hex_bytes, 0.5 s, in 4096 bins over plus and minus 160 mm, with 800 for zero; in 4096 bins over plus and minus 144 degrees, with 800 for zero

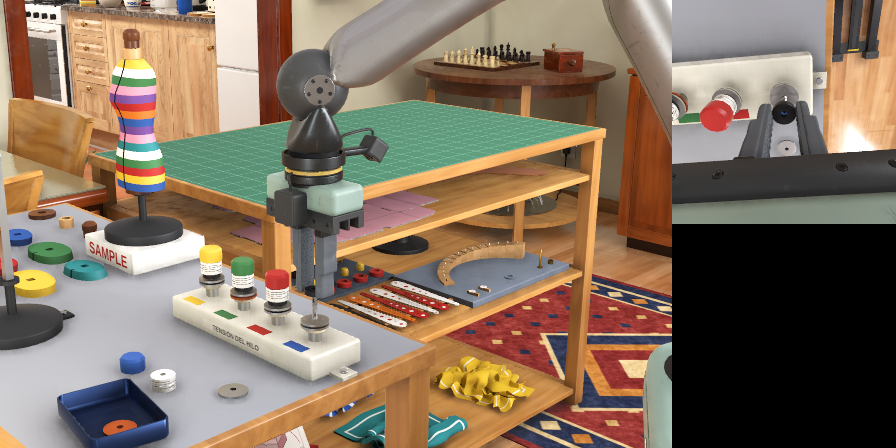R -25 366 995, 0 100 0, 69 0 -72, 22. Base. Camera 465, 0 29 96, 100 0 0

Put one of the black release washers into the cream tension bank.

7FF7FF8A4800800800FFF800800800
